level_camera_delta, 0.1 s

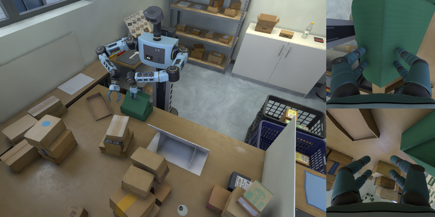R -373 1045 1090, -8 79 -61, 96 23 17, 41, tips 18 -29 131, 19 28 131, -19 29 131, -19 -29 131. L -182 1016 1134, 11 97 23, -41 25 -88, 63, tips 18 39 131, 19 -40 131, -19 -40 131, -19 40 132. Base. Camera 1186, 2 72 70, 100 -3 0

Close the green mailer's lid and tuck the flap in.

R537504457514460499501t500500500i500500500m500500500r500499500 L501501500500500500499t500500501i500500500m500500500r500500500 B500500500
